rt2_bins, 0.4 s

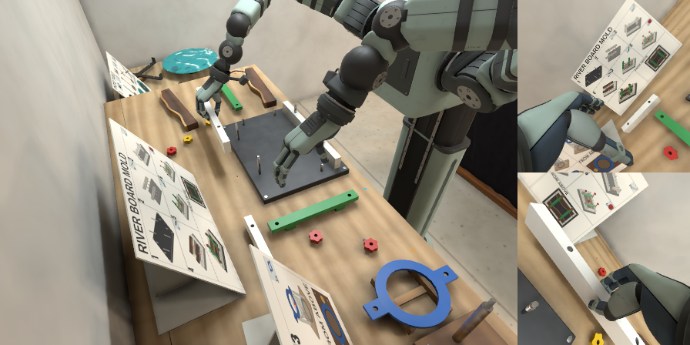R 561 -276 106, 1 1 -100, 99 10 1, 14, tips 13 24 104, 18 52 105, 3 51 105, -11 48 102. L 497 209 260, 0 0 -100, -100 -1 0, 81, tips 13 10 103, 18 -89 104, 3 -89 105, -11 -90 102. Base. Camera 712 605 681, -23 -69 -69, -92 38 -7

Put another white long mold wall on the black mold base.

0 121 144 132 128 128 128 253 128 128 128 128 128 128 128 128 128 128 128 128 128 127 128 128 128 128 0 128 128 128 128 128 128 128 128 128 128 128 128 128 128 128
